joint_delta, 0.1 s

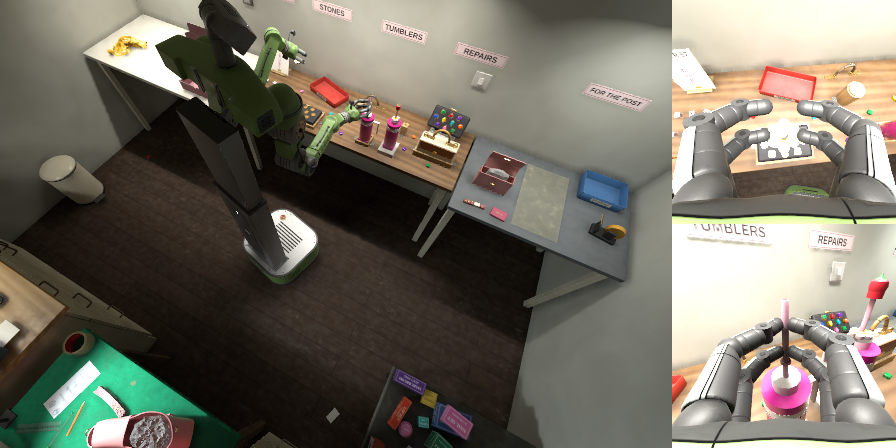R joints -18 -2 23 73 87 33 -16, 702 -124 1077, 98 -19 0, -19 -98 2, 2, tips 19 -7 146, 18 11 146, -18 10 146, -18 -7 146. L joints 14 -19 86 60 36 -99 114, 626 314 1192, 70 8 -71, 12 -99 0, 23, tips 18 20 131, 18 -19 131, -18 -23 131, -18 23 132. Torso joints 823. Base. Camera -420 -881 2202, 36 31 -88, 67 -74 1

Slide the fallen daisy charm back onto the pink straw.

R499521459487442498567498t500517491i500472484m500476487r500521489 L500500500500500500500499t500500500i500500500m500530480r500470481 B500500500
